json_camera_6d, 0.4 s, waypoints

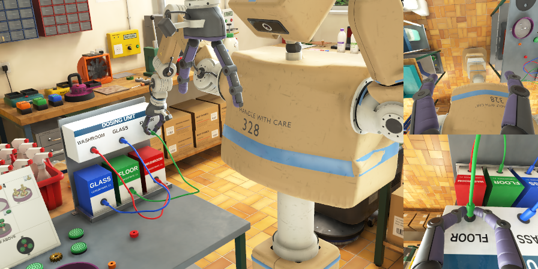R -201 -14 1727, -22 76 62, -75 27 -60, 9, tips 0 -14 146, 0 12 146. L 12 -75 765, 7 93 35, -65 -22 73, 126, tips 0 75 146, 0 -74 147. Base. Camera 1660, -7 -93 -35
{"right": {"position": [-0.201, -0.014, 1.727], "rotation": [0.626, 0.594, -0.505, -0.748, 0.275, -0.604], "gripper": 0.009, "thumb": [0.000, -0.014, 0.146], "index": [0.000, 0.012, 0.146]}, "left": {"position": [0.012, -0.075, 0.765], "rotation": [-0.760, 0.278, -0.588, -0.646, -0.223, 0.730], "gripper": 0.126, "thumb": [0.000, 0.075, 0.146], "index": [0.000, -0.074, 0.147]}, "base": [0.000, 0.000, 0.000]}

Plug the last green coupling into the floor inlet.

{"right": {"position": [-0.210, -0.017, 1.736], "rotation": [0.617, 0.599, -0.510, -0.758, 0.277, -0.591], "gripper": 0.000, "thumb": [0.000, 0.010, 0.133], "index": [0.000, -0.022, 0.125]}, "left": {"position": [0.013, -0.075, 0.764], "rotation": [-0.760, 0.277, -0.588, -0.646, -0.224, 0.729], "gripper": 0.126, "thumb": [0.000, 0.075, 0.146], "index": [0.000, -0.074, 0.147]}, "base": [0.001, 0.000, 0.000]}
